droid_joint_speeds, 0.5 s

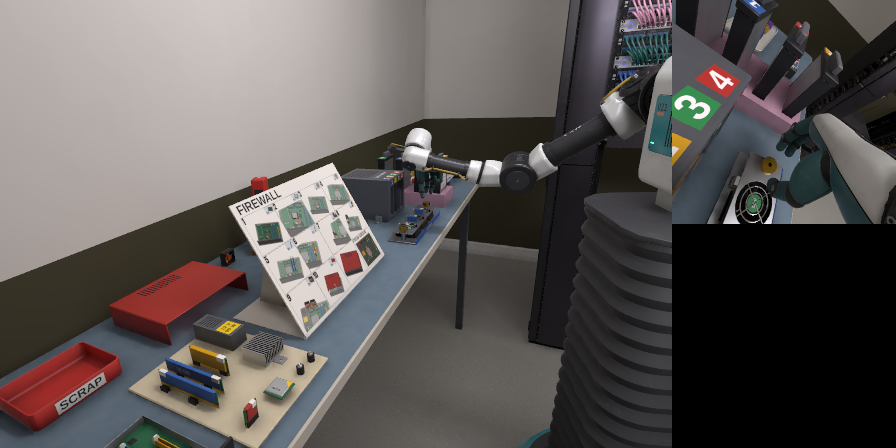R joints 44 22 58 -24 -108 92, 495 -527 89, -1 -2 -100, -41 -91 2, 37, tips 15 21 125, 23 73 126, 6 73 125, -10 40 66, -22 39 60. Torso joints 395. Base. Camera 563 857 479, 18 -92 -34, -98 -16 -6

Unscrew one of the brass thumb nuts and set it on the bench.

[0.18, 0.01, -0.39, 0.06, -0.01, 0.38, 0.61, 0.000, 0.000, 0.000, 0.000, 0.000, 0.000, 0.000, 0.000, 0.000, 0.000, 0.000, 0.000, 0.000, 0.000, 0.000, 0.000, 0.000, 0.000, 0.000]
